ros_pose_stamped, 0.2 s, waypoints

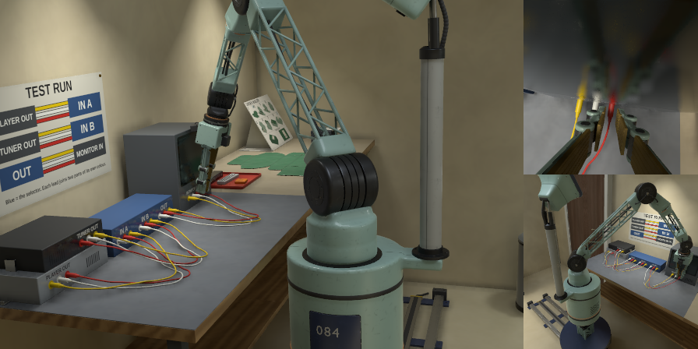R -565 -624 870, -1 -27 -96, -100 2 0, 22. Base. Camera 1545 311 1434, -92 -31 -23, -31 95 -5
pose: {position: {x: -0.5647, y: -0.6239, z: 0.8701}, orientation: {x: 0.692, y: -0.708, z: 0.095, w: 0.100}}
gripper: {position: 0.0217}
base: {forward: 0.0000, left: 0.0000, turn_left: 0.000}

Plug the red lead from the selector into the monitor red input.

pose: {position: {x: -0.5638, y: -0.6108, z: 0.9056}, orientation: {x: 0.692, y: -0.708, z: 0.095, w: 0.099}}
gripper: {position: 0.0597}
base: {forward: 0.0000, left: -0.0001, turn_left: 0.000}
